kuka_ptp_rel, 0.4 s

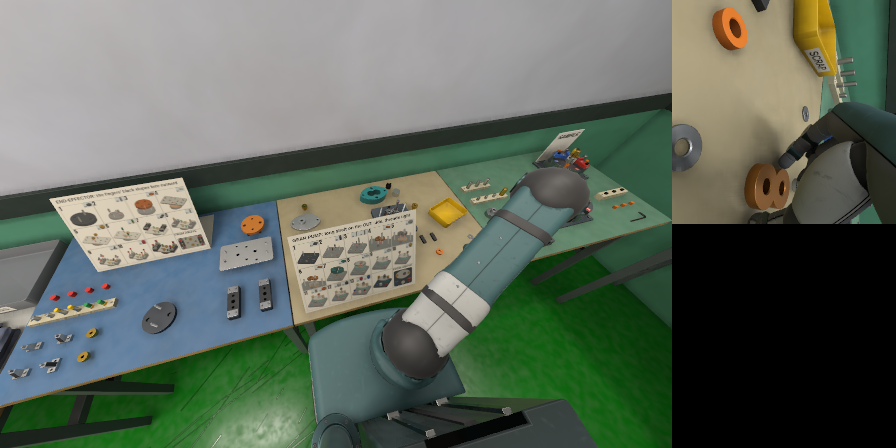R joints 60 51 121 -40 -47, 309 -463 14, -22 -50 -84, 91 -41 0, 31, tips 15 15 124, 15 79 125, 6 43 75. Torso joints 694. Base. Camera 13 158 818, 59 -12 -80, -20 -98 0

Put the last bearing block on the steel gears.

PTP_REL {A1 -0.13, A2 -0.01, A3 0.00, A4 0.01, A5 0.08}
GRIP(24.4)
SET_thumb({thumb_x -0.2, thumb_y 2.2, thumb_z 0.1})
SET_index({index_x -0.1, index_y -4.4, index_z 0.0})
